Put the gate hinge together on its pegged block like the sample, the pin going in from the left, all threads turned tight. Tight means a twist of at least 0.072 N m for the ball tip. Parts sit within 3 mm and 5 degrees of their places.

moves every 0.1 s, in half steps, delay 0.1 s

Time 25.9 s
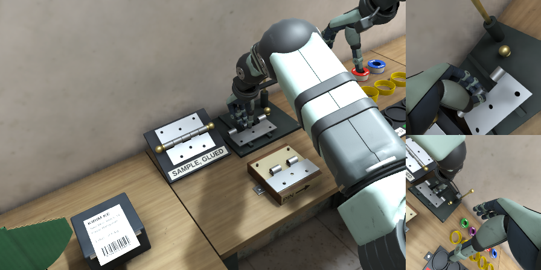C540 R560599411501600500450500587081t513490603i518589604m503590605r489590602e635526387 L511654435513597478549474417009t513472604i519450606m505450605r492465547e524565362

L502496497e481520499
L501492498e492512501
L501488498
L501484496
L501478496
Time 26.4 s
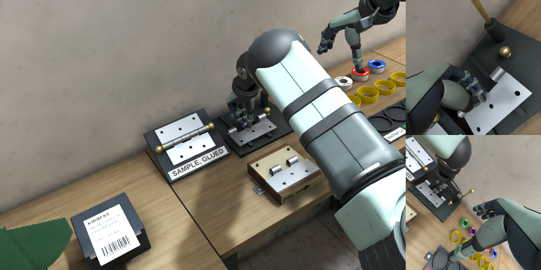C540 R560599411501600500450500587081t513490603i518589604m503590605r489590602e635526387 L511653435513597478549474417009t513472604i519450606m505450605r492464547e520568362

L501474498
L502470494500504500500
L506464485499512502500
L510466475500522500500
L513474470498536499500
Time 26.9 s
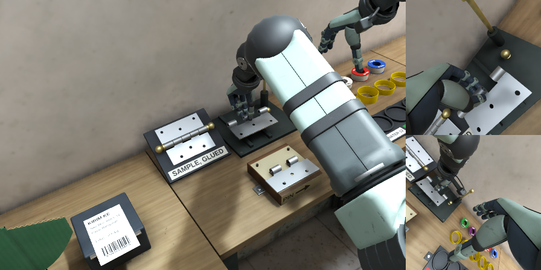C540 R560599412501600500450500587081t513490603i518589604m503590605r489590602e635526387 L512646433511597477543474414009t513472604i519450606m505451605r492464547e519562359

L514482466498550499500
L516486460500560500500
L517488458500566500500
L516492463498568499500
L517496465498568499500t501478491r500499500
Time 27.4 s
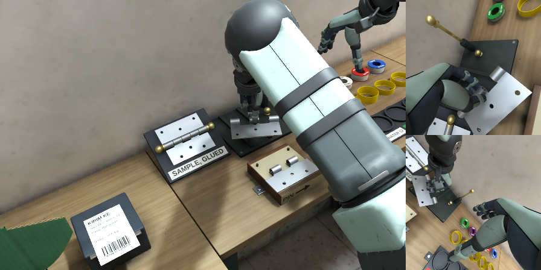C540 R560599411501600500450500587081t513490603i518589604m503590605r489590602e635526387 L516642423498597474493474404009t513472604i519450605m505451605r492464547e512553351

L515496464500568500500
L515498464500570500500
L515498464500570500500
L515496464498568499500
L516496463498568499500e498500499
